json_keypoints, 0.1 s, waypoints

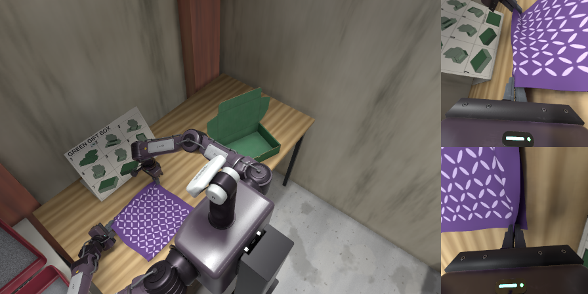R 582 -126 802, -17 0 -98, 98 -1 -17, 2. L 566 168 813, 50 -71 -50, -71 0 -71, 2. Base. Camera -177 302 2073, 40 -50 -77, -77 -64 1
{"right": {"points": [602.5, -126.1, 920.6, 570.6, -126.2, 804.4, 592.5, -126.4, 800.5]}, "left": {"points": [505.9, 253.5, 872.3, 558.1, 168.4, 804.9, 573.6, 168.5, 820.4]}, "base": [0.0, 0.0, 0.000]}

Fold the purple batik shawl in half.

{"right": {"points": [602.4, -126.0, 922.6, 562.7, -126.3, 807.8, 600.5, -126.3, 801.1]}, "left": {"points": [506.1, 253.4, 873.4, 553.8, 168.2, 801.6, 577.9, 168.3, 825.5]}, "base": [0.0, 0.2, 0.000]}
